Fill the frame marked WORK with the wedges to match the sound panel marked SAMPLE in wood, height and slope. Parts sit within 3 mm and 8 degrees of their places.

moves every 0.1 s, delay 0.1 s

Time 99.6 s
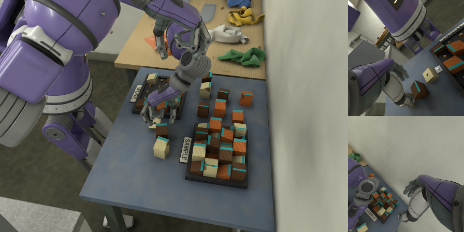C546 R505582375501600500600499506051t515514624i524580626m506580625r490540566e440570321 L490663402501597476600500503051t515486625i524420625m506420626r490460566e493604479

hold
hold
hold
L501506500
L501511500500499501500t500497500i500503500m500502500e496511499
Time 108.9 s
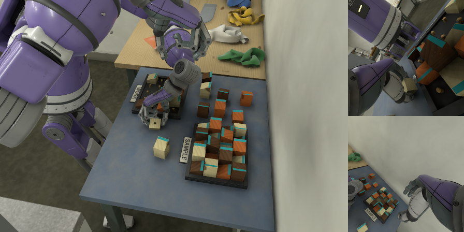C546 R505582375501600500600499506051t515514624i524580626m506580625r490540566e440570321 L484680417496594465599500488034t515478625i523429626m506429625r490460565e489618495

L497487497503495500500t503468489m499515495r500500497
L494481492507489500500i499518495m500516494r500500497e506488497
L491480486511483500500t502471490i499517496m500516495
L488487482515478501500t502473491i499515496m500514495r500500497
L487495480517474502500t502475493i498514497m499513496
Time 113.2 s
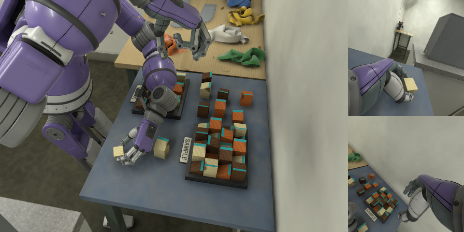C546 R505582375501600500600499506051t515514624i524580626m506580625r490540566e440570321 L459678381425565486482500598037t515480625i523428625m506428625r490457556e476634483

L500493500t500502500i500498500m500497500
L500486500t500504500i500497500m500496500e508492503
L500481500t500502500i500498500m500498500r500501502
L500478500500500499500t500506500i500494500m500495500r500501505
L499477500501500496500t500504500r500503506
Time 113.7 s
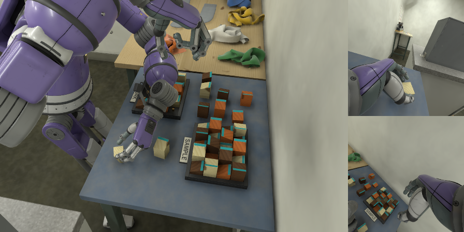C546 R505582375501600500600499506051t515514624i524580626m506580625r490540566e440570321 L459671381426566486482500598045t515484625i523424625m506423625r490458558e479630484

L498479499501500492500m500496500r500502506
L498484499502500488500r500501505e512484502
L498490500502500485500e508490500
L497495500503500483500r500500502e504495498
L497498500503500483500e500499496
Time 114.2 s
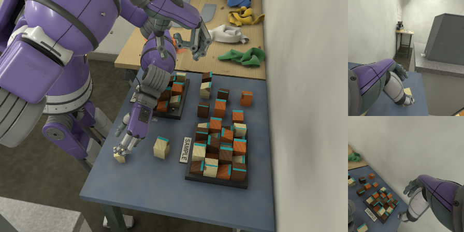C546 R505583375500600500600500506051t515514624i524580626m506580625r490540566e440570321 L459664381443581489481500598052t515487625i523420625m506420625r490460565e484624485

L497498499503500483500e498501494
L497499499503500482500e496504492
L497499499503500482500e494506491
L497499499503500482500e492507490
L496499499503501482500e491508489
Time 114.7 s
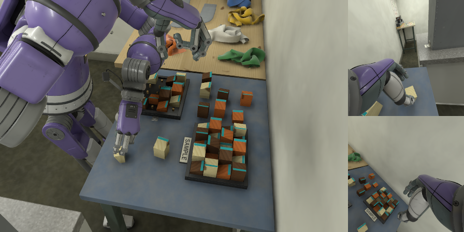C546 R505582375501600500600499506051t515514624i524580626m506580625r490540566e440570321 L458664381471596494481500598052t515487625i523420625m506420625r490460566e482626481

L497500500503501482500e490510489
L497499500503500483500e489510488
L497499500503500486500e490508490
L498501499502500490500
L499507500501500494500e489511497
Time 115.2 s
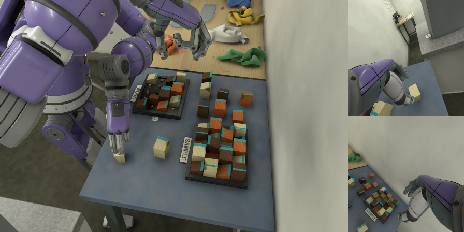C546 R505582375501600500600499506051t515514624i524580626m506580625r490540566e440570321 L458664381498600500482500598052t515487625i523420625m506420625r490460566e477630476

L500513500e484517502
L500514500500500499500e484517503
L500511500e489511503
Le494506502
L500502500
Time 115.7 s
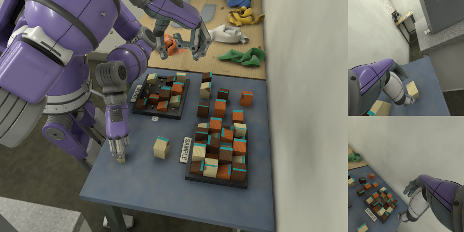C546 R505582375501600500600499506051t515514624i524580626m506580625r490540566e440570321 L458669381500600500482500598052t515487625i523420625m506420625r490460566e471637477

hold
hold
L500504500
L500509500
L500513500501501501500e491508502
L500514500t500497500i500503500m500503500e485512502
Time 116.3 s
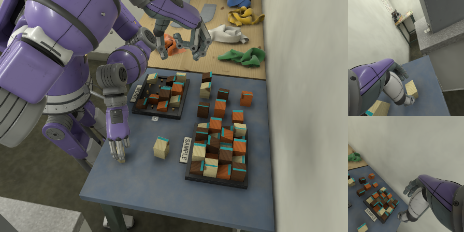C546 R505582375501600500600499506051t515514624i524580626m506580625r490540566e440570321 L458672381500600500482500598052t515487625i523420625m506420625r490460566e469638477

L500514500500500500500t500495500i500502500m500502500e487511503
L500513500t500487498i500506499m500506499r500499498
L500510500t500496500i500504500m500504500r500500501
L500506500t500497500i500505500m500505500r500500501
Lt500498500i500504500m500504500
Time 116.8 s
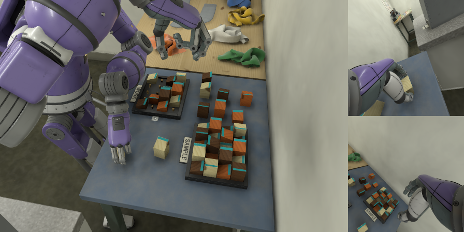C546 R505582375501600500600499506051t515514624i524580626m506580625r490540566e440570321 L458678381500600500482499598038t515478624i523425625m506425625r490460565e465642478

Li500505500m500505500
Li500501500m500501500
Lt501482496i499508499m500508498r500500498
L501499501t503467489i499515496m500514495r500500497
L503494503500499500500t504462485i498519494m499518493r500500497
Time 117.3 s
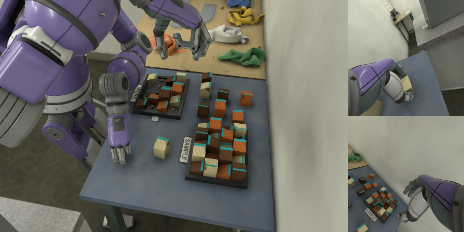C546 R505582375501600500600499506051t515514624i524580626m506580625r490540566e440570321 L458678381500600500482500598033t515476624i523428625m506428625r490460564e465642478

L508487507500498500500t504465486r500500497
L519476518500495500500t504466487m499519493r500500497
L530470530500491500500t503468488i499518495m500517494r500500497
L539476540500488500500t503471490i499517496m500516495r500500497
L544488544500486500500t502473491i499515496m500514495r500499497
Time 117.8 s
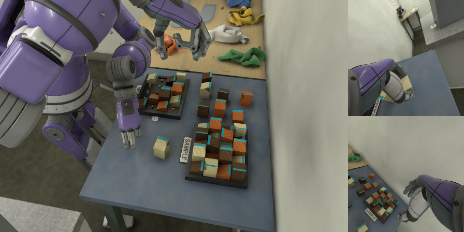C546 R505582375501600500600499506051t515514624i524580626m506580625r490540566e440570321 L469667393500600500470500596032t515476624i524429625m506428625r490460559e470640488

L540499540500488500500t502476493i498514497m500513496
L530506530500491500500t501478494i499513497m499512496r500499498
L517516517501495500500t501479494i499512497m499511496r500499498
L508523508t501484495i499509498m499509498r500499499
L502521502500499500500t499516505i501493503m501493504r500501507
